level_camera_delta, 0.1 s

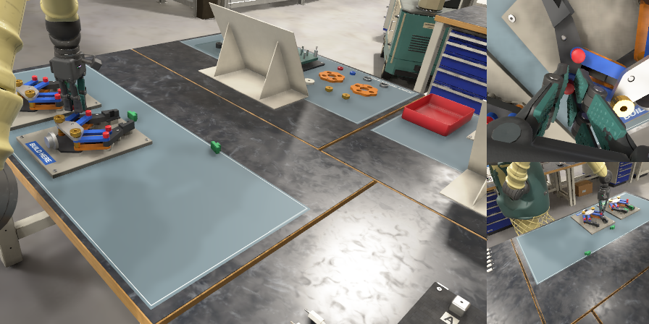R -433 570 1127, 1 100 2, -17 2 -99, 11. Base. Camera 648, 5 54 84, 100 -9 0

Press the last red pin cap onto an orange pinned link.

R500499500500500500489 B500500500
